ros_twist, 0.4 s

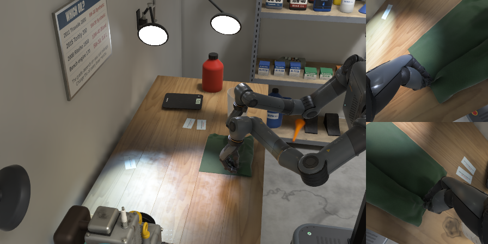R 559 -141 34, -48 2 -88, 88 -2 -48, 0, tips 15 43 123, 24 51 125, 6 51 126, -13 48 121. L 564 117 38, -46 2 -89, -89 3 46, 0, tips 15 -44 124, 24 -52 125, 6 -50 126, -13 -48 121. Base. Camera 544 1505 1126, 15 -83 -53, -98 -17 -1

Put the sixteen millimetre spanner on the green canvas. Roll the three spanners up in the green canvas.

right_twist: {linear: {x: 0.006, y: 0.001, z: -0.001}, angular: {x: 0.01, y: -0.04, z: 0.00}}
right_gripper: {position: 0.000}
right_thumb: {thumb_x: -0.009, thumb_y: -0.059, thumb_z: 0.037}
right_index: {index_x: 0.005, index_y: 0.047, index_z: 0.024}
right_middle: {middle_x: 0.000, middle_y: 0.035, middle_z: 0.011}
right_ring: {ring_x: -0.002, ring_y: 0.023, ring_z: 0.003}
left_twist: {linear: {x: 0.007, y: 0.001, z: -0.001}, angular: {x: 0.01, y: -0.04, z: 0.00}}
left_gripper: {position: 0.000}
left_thumb: {thumb_x: -0.012, thumb_y: 0.062, thumb_z: 0.034}
left_index: {index_x: 0.005, index_y: -0.047, index_z: 0.020}
left_middle: {middle_x: 0.000, middle_y: -0.038, middle_z: 0.012}
left_ring: {ring_x: -0.001, ring_y: -0.020, ring_z: 0.003}
cmd_vel: {linear: {x: 0.000, y: 0.000}, angular: {z: 0.000}}
